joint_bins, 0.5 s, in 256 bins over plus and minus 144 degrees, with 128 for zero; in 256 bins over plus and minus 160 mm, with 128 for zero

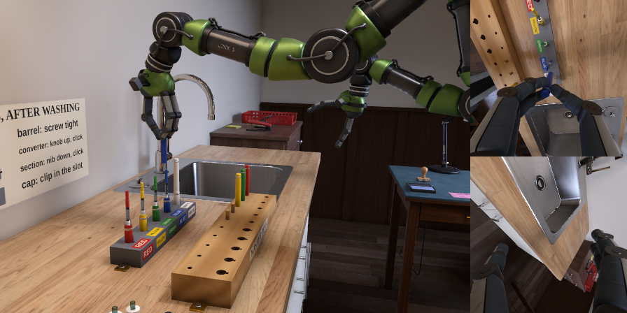R joints 20 -22 137 0 -109 2, 393 -339 201, 67 -27 -70, 64 -27 72, 126, tips 0 -75 146, 12 74 147, -12 74 147. L joints -3 40 65 7 -74 168, 734 174 226, -12 3 -99, 95 -27 -13, 3, tips 0 11 145, 12 -9 146, -12 -9 146. Torso joints 830. Base. Camera 306 1034 365, 27 -94 -20, -96 -28 2

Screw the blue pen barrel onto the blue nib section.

128 128 128 128 128 128 255 128 128 128 128 128 128 128 128 128 128 126 129 128 129 127 0 128 128 128 128 128 128 128 128 128 128 128 128 128
